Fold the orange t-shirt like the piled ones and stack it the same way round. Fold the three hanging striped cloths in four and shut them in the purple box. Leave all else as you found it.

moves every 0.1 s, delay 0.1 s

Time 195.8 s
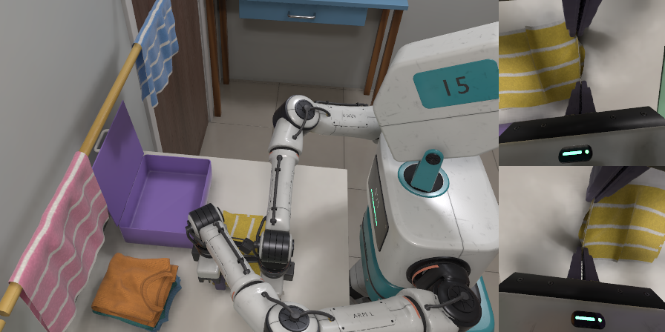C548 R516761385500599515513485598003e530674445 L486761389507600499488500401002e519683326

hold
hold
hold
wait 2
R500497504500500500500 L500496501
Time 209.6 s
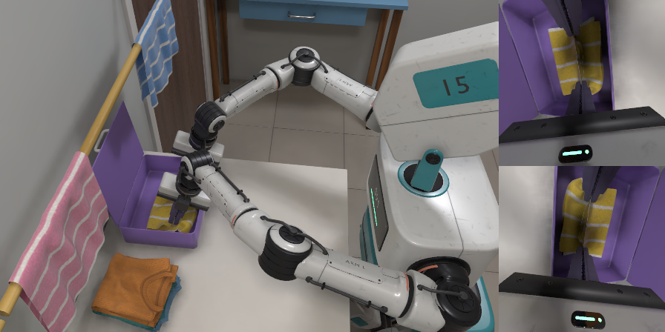C548 R458755464469595497406469512003e540686510 L454755433471595510595530487002e520685367

R507505499500500494500e497498495 L507506498500500495500
R506504499499500496500 L506504499500500495500
R505503500499500497500 L505503499499500496500
R505504501500500497500 L504503500499500497500
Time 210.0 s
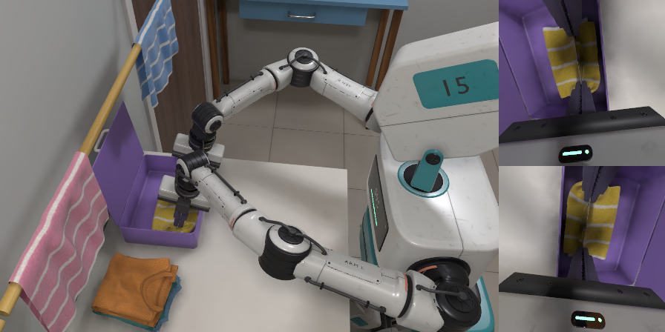C548 R460756463474597496404475512003e539686509 L456756433477597510596524487002e520687368

R503503500500500497500 L503503499
L502501499500500499500
hold
hold
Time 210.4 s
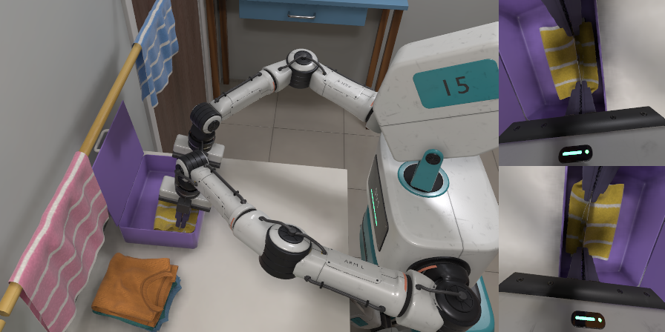C548 R461757463477597496403478512003e539686509 L457757432479597510597523487002e520688368

R500500500 L500501500
R501500500
R503500500500500498500 L503501500500500498500
R504500500500500497511 L505501499500500496512
R503500499500500497500 L504501499
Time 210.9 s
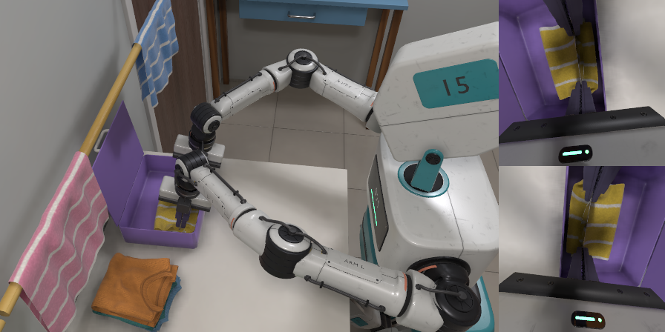C548 R462757463479598496403479512003e538686508 L458757433480598510597521487002e520688369

L501500500
R500500500500500500500
hold
hold
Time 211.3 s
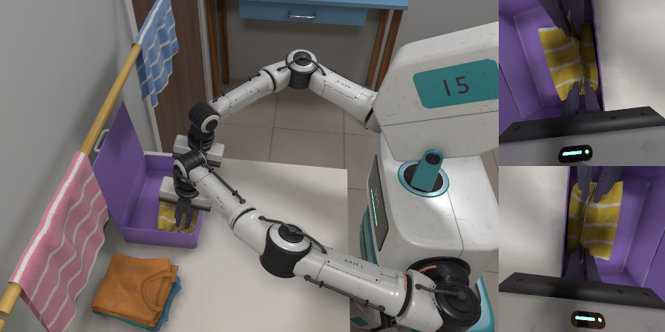C548 R463757463480598496403481513014e538686508 L459757432482598510597519487014e520688369

hold
hold
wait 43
R500498500 L500498500
R499496500 L499496500
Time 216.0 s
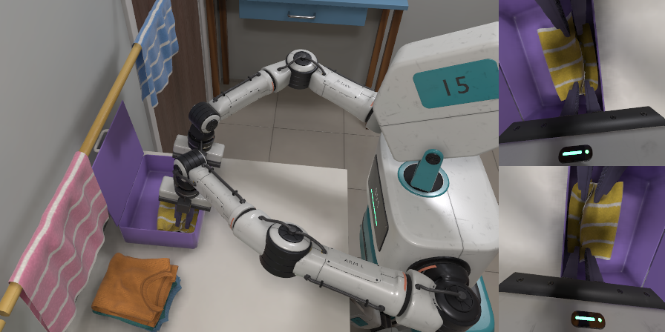C548 R463757463480598496403481513014e538686508 L459757432482598510597519487014e520688369

R499492500 L499492500
R501488500500500501500 L500489500
R501485500 L501485500500500501500
R501483500500500501500 L502482500500500502500e501485496
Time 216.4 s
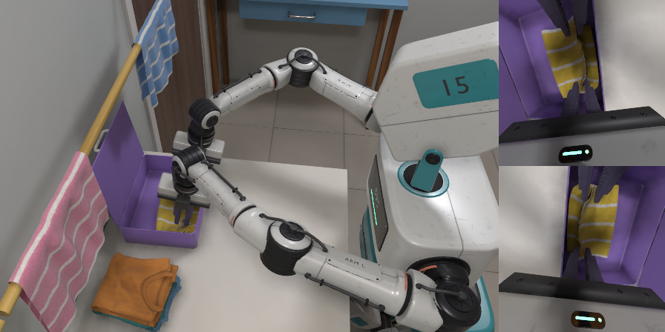C548 R463752463479598496403480513014e539684508 L459752432481598510597520487014e521686369

R502481500500500502500 L502481499500500503500
R504480500501500503500 L502480498500500503500
R504478501501500505500e509488507 L504478498501500504500
R504476501501500506500e511487508 L505476498501500506500
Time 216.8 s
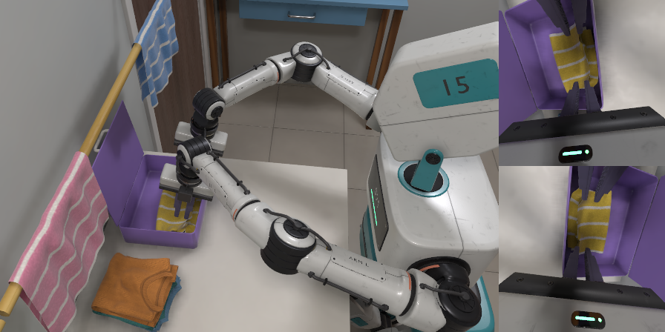C548 R464743463474597496404475512014e542680511 L460743432476597510596525487014e521679365

R505474501501500507500e513488510 L505474497501500507500
R505475501501500507500 L505475498501500507500
R504484501500500504500 L503484498
L501495499500500501500
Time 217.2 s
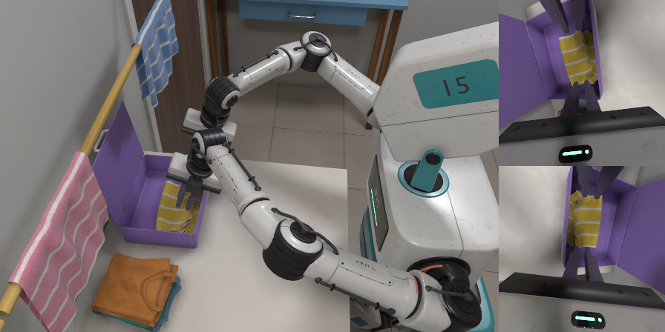C548 R466733464465594498407466512014e546676514 L462733431467594511593534488014e522671358

hold
hold
R497511500500500497500
R495522501500501493500 L500501501
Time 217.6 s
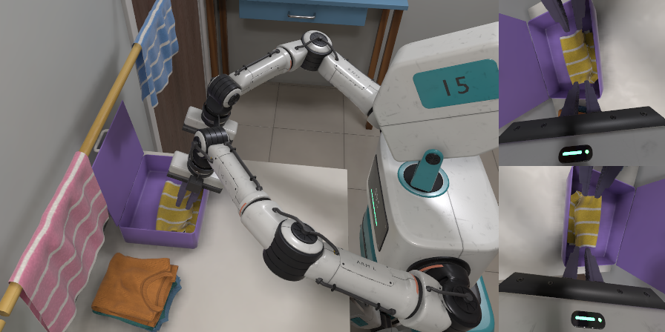C548 R466735464467594497406468512014e545676514 L462733431467594511593534488014e522671358

R495525501501501491500
R496522501501500492508
R497521501500500492500
R497521501500500492500
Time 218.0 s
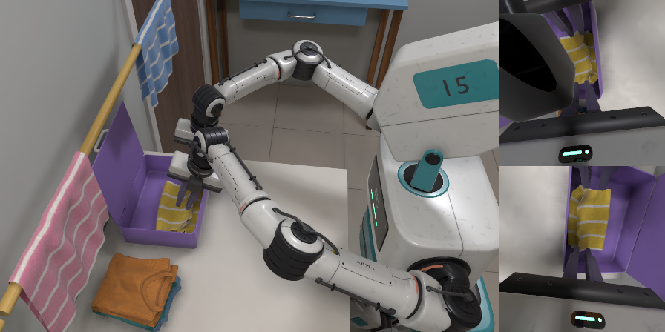C548 R464745464480598498403480513014e539681508 L462733431467594511593534488014e522671359

R498519500500500494500
R499518500500500496500e494505493
R500517500500500497500
R499515500500500498500
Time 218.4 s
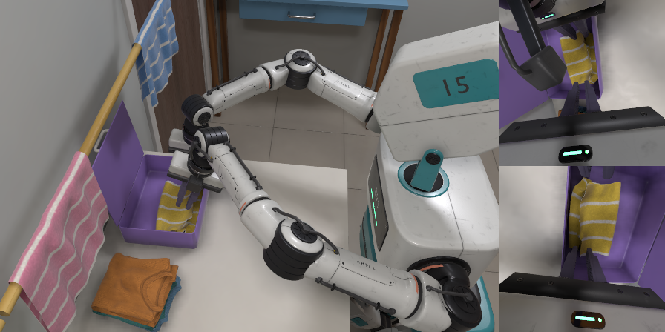C548 R463754464488599498401488513022e536684504 L462733431467594511593534487014e522671359

R499512500500500499500
R500510500
hold
R500502500
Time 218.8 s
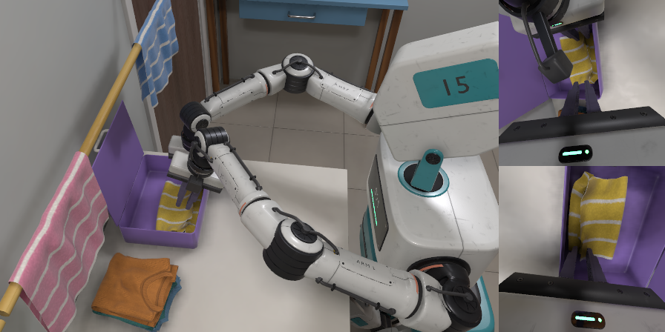C548 R463758464489599498401489513022e535686504 L462733431467594511593534487014e522671359

R500500500
R500500500500500500490
R500500500500500500490
R500500500500500500490
hold
R500500500500500500494
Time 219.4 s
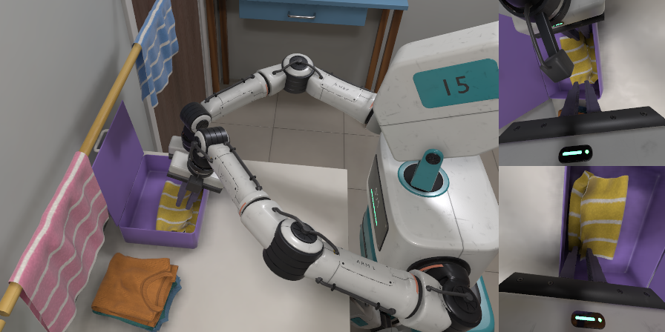C548 R463758464489599498401489513012e535686504 L462733431467594511593534488014e522671359

R500500500500500500494
R500500500500500500494
hold
R500500500500500500495
hold
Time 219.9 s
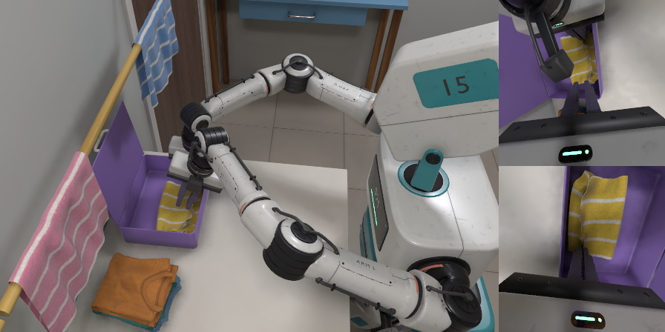C548 R463758464489599498401489513002e535686504 L462733431467594511593534488014e522671359

hold
hold
R501497500
R502493500
R502490500
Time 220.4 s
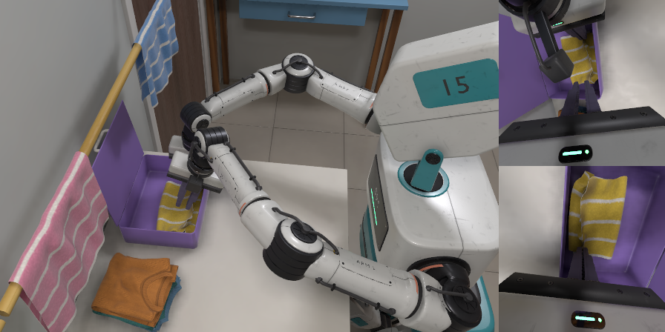C548 R463757464489599498401489513002e536686504 L462733431467594511593534487014e522671359

R502489499500500501500
R503489499
R503490500
R502492500
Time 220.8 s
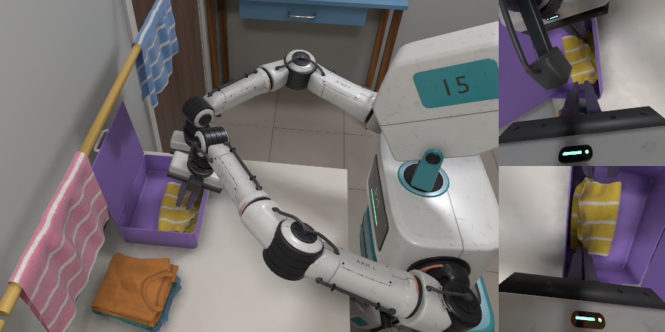C548 R465752464488599498402488513002e537684505 L462733431467594511593534487014e522671359

hold
hold
hold
hold
R500500500500500501518
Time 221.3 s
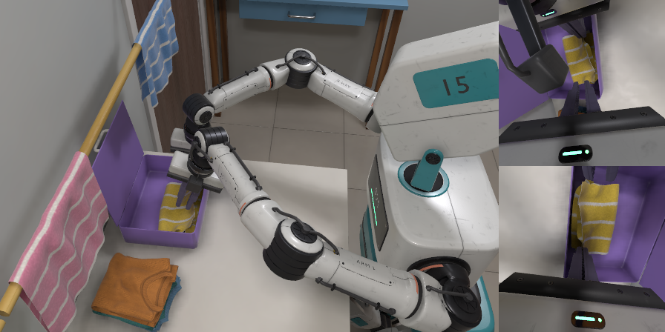C548 R465751464488599498402488513002e537683505 L462733431467594511593534487014e522671359

hold
hold
hold
hold
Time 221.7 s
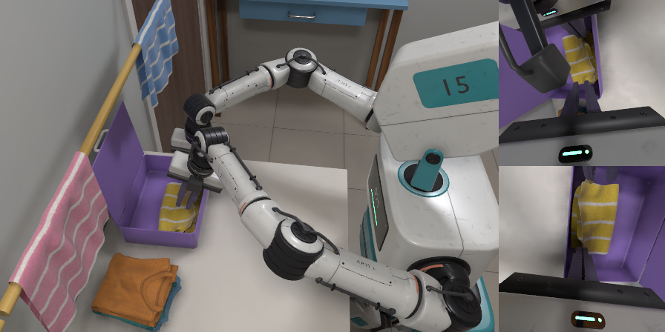C548 R465751464487599498402487513021e537683506 L462733431467594511593534487014e522671359

hold
hold
R499498500
R499495500
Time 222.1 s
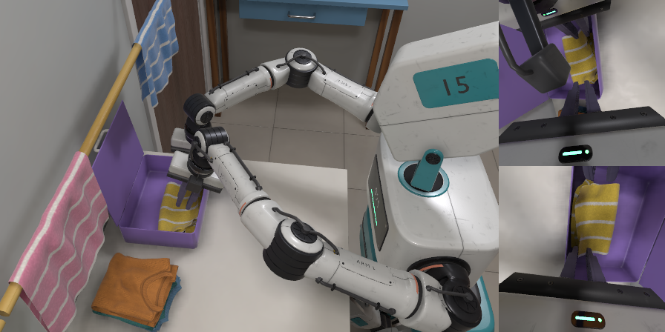C548 R465750464487599498402487513020e537683506 L462733431467594511593534487014e522671359

R500491500500500503500
R500487500500500507500e511490511
R501482499500500509500
R502477499500500510500
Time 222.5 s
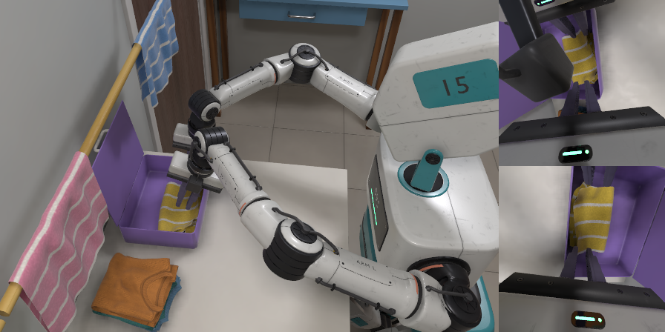C548 R465743464476597498404477513020e541680509 L462733431467594511593534488014e522671359

R503472498500499510500
R503469498499499509500
R502479498499500506500
hold
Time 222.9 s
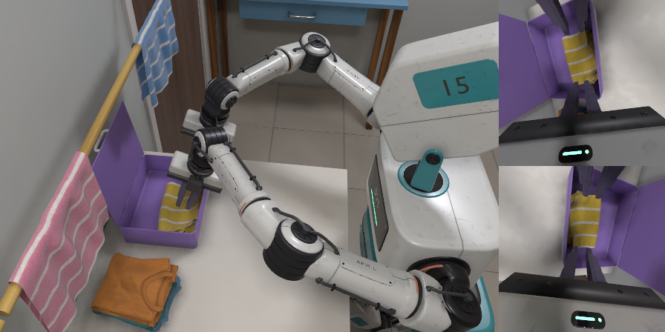C548 R466733463465594497407466512020e546676514 L462733431467594511593534487014e522671359

R500500500
hold
R500499500 L500499499
R503495499500500504500 L502495494501500504500
R506490497500499510500 L505490489503501509500
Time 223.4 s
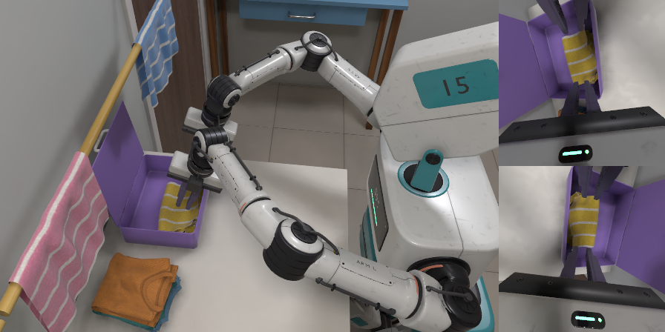C548 R466732463463593497408464512020e547676515 L462733430465593512592536488014e522670356

R509487495500499513500 L507486484504501512500e507476465
R508487494500499512500 L507486482503501512500e509478466
R507486492499498512500 L506486481503501512500e509483467
R506486490499498512500 L505487480503501511500e510485468
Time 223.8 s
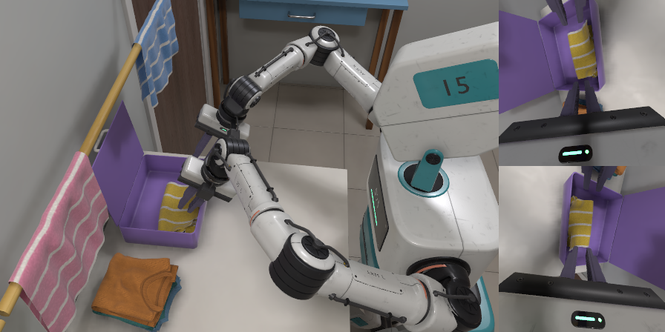C548 R469727461448585496415448511020e554675521 L464727423450585517585552488014e526660340

R505486490500499512500 L504486479503501511500e511487469
R504486489500499512500 L502486478503502512500e512490469
R502486488500499513500 L501486476503502513500e513492469
R501484486501499515500 L500484475503501514500
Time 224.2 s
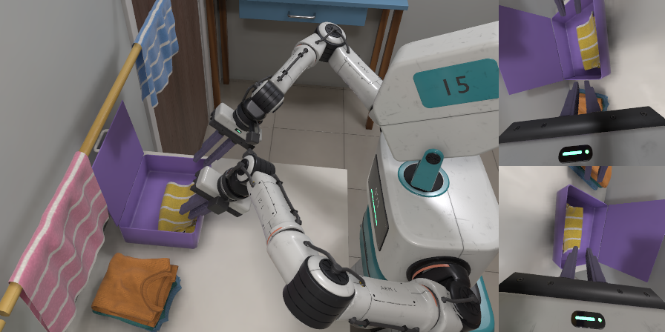C548 R472721456432573495427433509020e557675523 L466721414435573522573568490014e531656326

R501483482501499516500e499495497 L499484472503501515500
R500483479501498516500e495494493 L498484469502501515500
R499483476502498516500 L498483466502501515500
R499483474502499516500 L498482465503501516500
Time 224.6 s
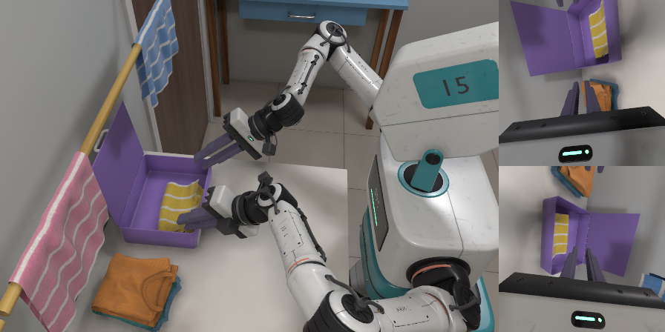C548 R472713448416555494445417507020e555673521 L465713401421555527555583492014e537656310

R498483471501499516500 L497482464503502516500
R498483469501498516500 L496483464502502516500
R497483469501498516500 L496483465502501516500e520523463
R497483470501499516530 L496483465503501516536e523526464
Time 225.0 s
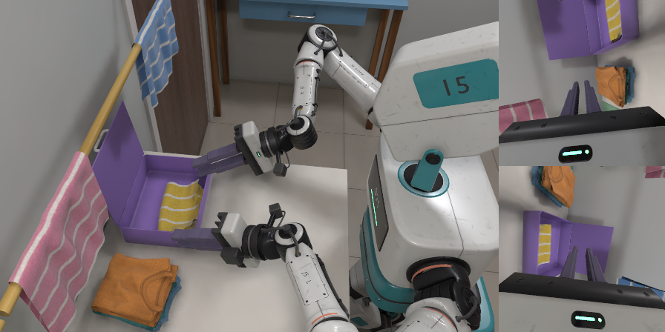C548 R471705435406533493467406504020e545672511 L464705385411533531533594495014e546666292

R497484470502499516500 L496483465503501516500
R497485470502499516500e480498469 L496484466503501516500
R496485471501498516500e483498468 L495485467502501516500
R496485470502498516500 L495485468502501516500
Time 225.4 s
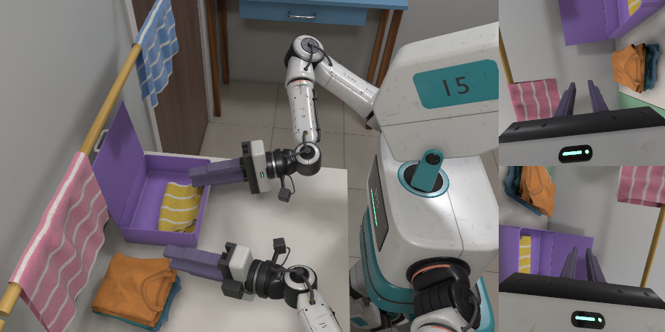C548 R470698421401509492491400501029e536671497 L462698369406509533509600499050e557680278

R495487469502499515500 L495485468502501516500
R495487468502499515500 L494486467502501517500
R494486467503499515500 L494486466502501517500
R494488466503499515500e490503462 L494486467501501517500
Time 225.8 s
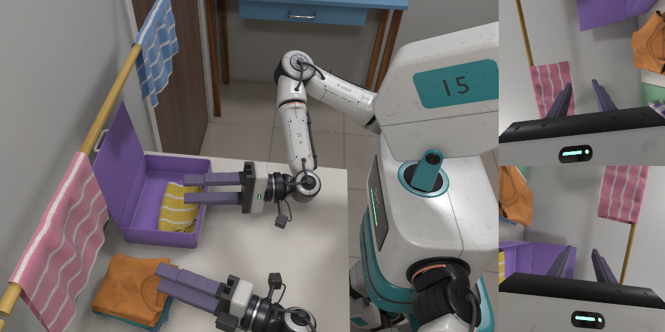C548 R467691405402483490518402497050e530674481 L460691352408481535481598503050e568693271

R493488467502499515500e492505463 L493487468501501516500
R493488468502499515500e494507466 L493487470502501516500
R493489471502499515500e496507468 L493488472502501517500
R493489472502498515500e498507471 L493488474502501517500
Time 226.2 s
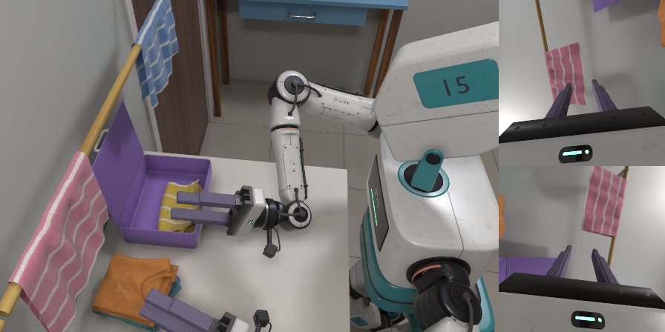C548 R464686392408463488538408495050e527676465 L457687340415462535461592505050e570697269

R492490476503498515500 L493489477501502516500
R492491480503499515500 L492489480501502516500
R490491484502499514500 L490490483502501515500e475496510
R488492487502499513500e497519488 L488492485502500514500
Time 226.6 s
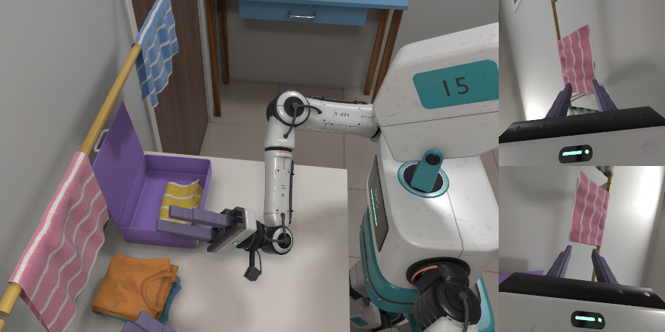C548 R460682382419443485558419492050e526681454 L453682330428441536439579508050e563697272

R484493490502500513500e496526491 L485491487502499514500
R482494493502500513500e497527492 L482493490502499513500
R488496496501499508500e498518494 L488495494502500508500
R495499499 L496499498501500503500
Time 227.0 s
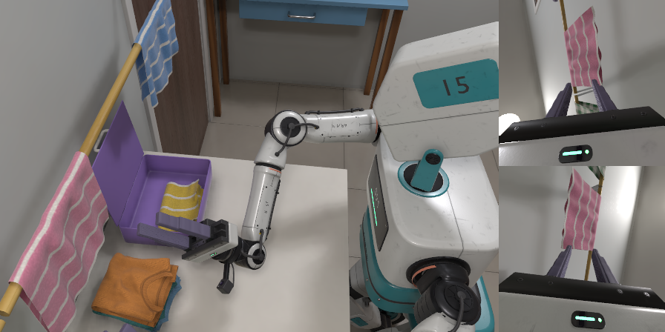C548 R453679378432428483573433491050e525691450 L446679325442426535424565510050e550697279

L500499499
R500500501500500500500
hold
hold
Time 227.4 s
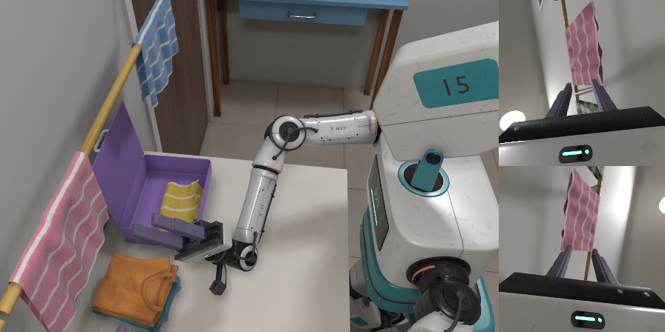C548 R453679378433428483574433491050e525692450 L446678325442426534424564510050e550697279

R496500500 L496500500
R490501501e499508500 L490500501
R488502501e499511502 L487500501
R488502502e499510500 L487500501
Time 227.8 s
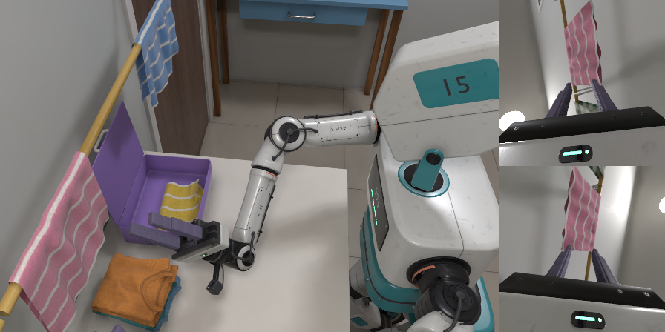C548 R450679378433428483574433491050e525694451 L443678325442426534424564510050e547698281

R488501501e500507500 L488500501
R488501501 L488500501
R488502501 L488500500
R488503500 L488500500
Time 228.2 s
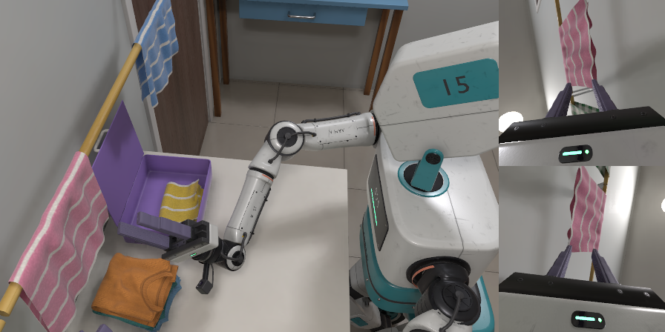C548 R445679379433428483574433491050e525697449 L438678325442426534424564510050e542698285

R492501501 L492500500
L497500501
hold
hold
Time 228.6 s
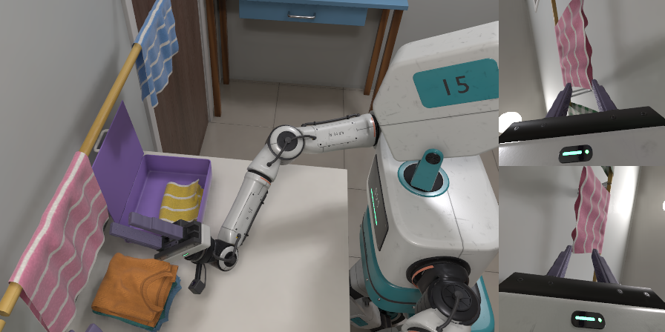C548 R442680379433428483574433491050e525698449 L435678326442426534424564510050e541698286

R498500500 L500498501
R495499500 L500497502
R493497501 L498496502
R491495501 L496495502
